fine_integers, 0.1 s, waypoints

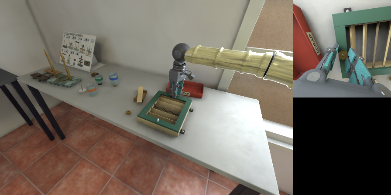R 794 -15 68, 0 0 -100, -76 65 0, 30. Base. Camera 136 18 497, 79 16 -59, 20 -98 0
79357,-1527,6802,-13093,28529,51,3033,0,0,0

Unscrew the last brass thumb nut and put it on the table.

79357,-1527,6802,-12160,28925,5,3866,5,0,-8
